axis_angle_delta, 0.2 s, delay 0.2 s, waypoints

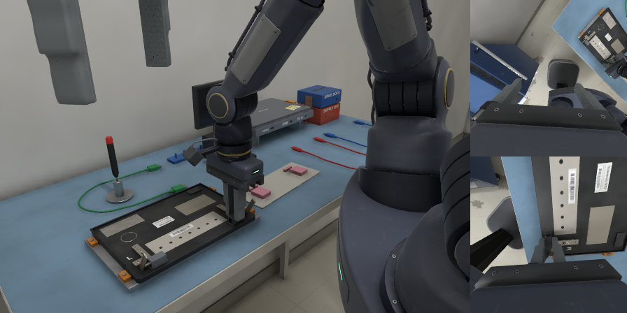R 370 -100 45, 0 0 -100, 81 -58 1, 14. L 366 256 391, 0 0 -100, 0 -100 0, 110. Base. Camera 230 501 435, 20 -89 -40, -98 -21 -2

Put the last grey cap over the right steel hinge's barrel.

right position: -0.1 0.0 0.0; rotation: -0.09 -0.09 -0.99 0.5; gripper: 2.4
left position: 0.0 -0.1 0.0; rotation: 0.77 -0.64 -0.03 0.1
base: 0.0 0.0 0.0
